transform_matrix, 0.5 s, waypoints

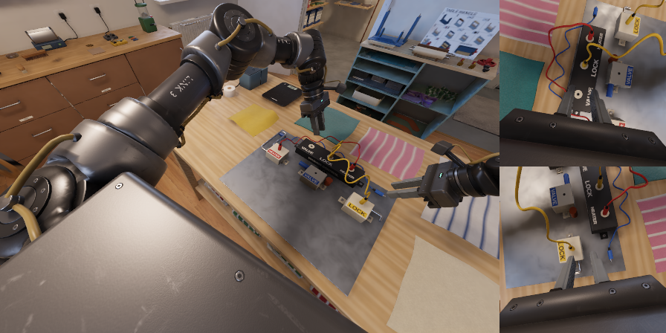R 535 -187 132, 10 47 -88, 98 -18 2, 28. L 670 78 133, -10 -47 -88, -98 21 0, 28. Base. Camera 113 39 560, 51 32 -80, 53 -85 0
right matrix: 0.151 0.983 0.105 0.535 0.864 -0.183 0.469 -0.187 0.480 0.020 -0.877 0.132; gripper: 0.028
left matrix: -0.188 -0.977 -0.103 0.670 -0.856 0.214 -0.471 0.078 0.482 0.000 -0.876 0.133; gripper: 0.028
base: 0.000 0.000 0.000

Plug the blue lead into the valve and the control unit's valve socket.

right matrix: 0.155 0.987 0.034 0.561 0.982 -0.158 0.108 -0.191 0.112 0.017 -0.994 0.130
left matrix: -0.205 -0.977 -0.055 0.680 -0.948 0.212 -0.238 0.129 0.244 0.003 -0.970 0.127; gripper: 0.031
